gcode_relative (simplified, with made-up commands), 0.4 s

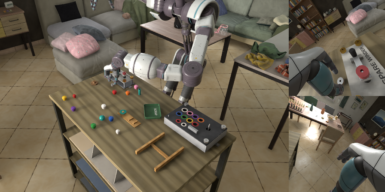R 419 -459 1312, -1 0 -100, 90 -44 -1, 119, tips 21 -14 152, 30 130 154, 6 130 155. L 643 -58 942, 0 -1 -100, -19 98 -1, 20, tips 22 -29 153, 23 -86 155, 9 -54 93. Base. Camera 1390 1165 1862, -52 -61 -60, -76 65 0

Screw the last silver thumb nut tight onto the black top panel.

T2 G91 G1 X0.3 Y0.4 Z-9.4 A0.0 B0.0 C0.0 S20.4
